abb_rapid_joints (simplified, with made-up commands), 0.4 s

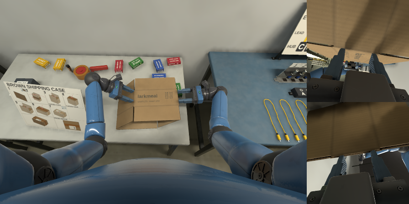R joints 20 22 55 75 -108 73, 522 -157 928, -1 99 -16, -100 -1 0, 55. L joints 10 14 89 49 -106 94, 519 130 939, 1 -73 -68, 100 1 0, 55. Torso joints 732. Base. Head 0 61. Camera 96 0 1639, 48 0 -88, 0 -100 0
T_ROB_R: MoveAbsJ [20.0,22.2,54.7,75.5,-107.5,72.8], v10, fine, tool0;
T_ROB_R: g_MoveTo 55.0;
T_ROB_L: MoveAbsJ [10.1,14.4,89.1,48.5,-106.0,93.5], v10, fine, tool0;
T_ROB_L: g_MoveTo 55.2;
Set_torso [731.8];
Set_base [0.0,0.0,0.0];
Set_head [0.0,61.4];

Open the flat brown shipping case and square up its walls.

T_ROB_R: MoveAbsJ [20.0,22.7,52.8,74.8,-107.1,71.5], v20, fine, tool0;
T_ROB_L: MoveAbsJ [10.0,14.2,88.0,48.2,-104.9,92.7], v20, fine, tool0;
Set_base [0.2,0.0,0.0];
Set_head [0.1,61.3];
